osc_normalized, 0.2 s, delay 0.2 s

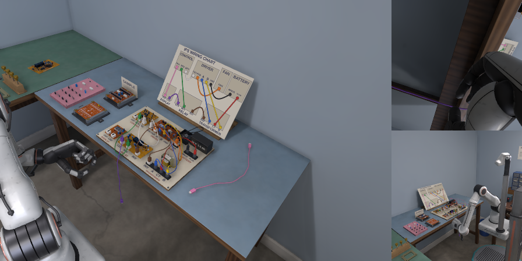R 391 267 765, 33 -88 -34, 94 32 7, 8, tips 24 45 155, 25 88 156, 9 62 106, -14 57 94, -30 55 84. Base. Camera 10 -487 1719, 62 42 -66, 63 -77 11

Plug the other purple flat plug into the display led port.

[0.041, -0.019, -0.275, 0.033, -0.009, -0.056, 0.88, 0.000, 0.000, 0.000, 0.000, 0.000, 0.000, 0.000, 0.000, 0.000, 0.000, 0.000, 0.000, 0.000, 0.000, 0.000, 0.000, 0.000, 0.000]
